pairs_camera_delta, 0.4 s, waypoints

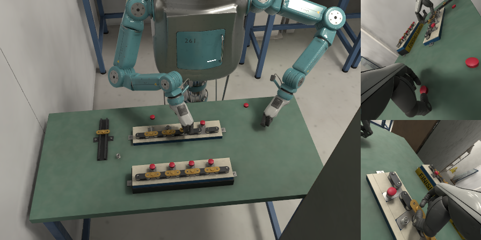R 21 41 1411, -1 60 80, 43 72 -54, 3, tips 17 34 106, 18 59 108, 6 45 63. L 377 10 1487, 1 63 78, 64 -61 48, 15, tips 17 -26 107, 17 -68 108, 6 -43 74. Base. Camera 1170, -1 -63 -78

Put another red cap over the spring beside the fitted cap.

R: position x=+0 y=+3 z=+4 rotation rx=+0.8 ry=+1.3 rz=+2.8 grip=-3 thumb thumb_x=+1 thumb_y=+5 thumb_z=-3 index index_x=+1 index_y=-5 index_z=-3 middle middle_x=+0 middle_y=+0 middle_z=+0 | L: position x=+0 y=+4 z=+4 rotation rx=-0.1 ry=+0.0 rz=+0.0 grip=-7 thumb thumb_x=+0 thumb_y=-5 thumb_z=+0 index index_x=+1 index_y=+5 index_z=+0 middle middle_x=+0 middle_y=+0 middle_z=+0
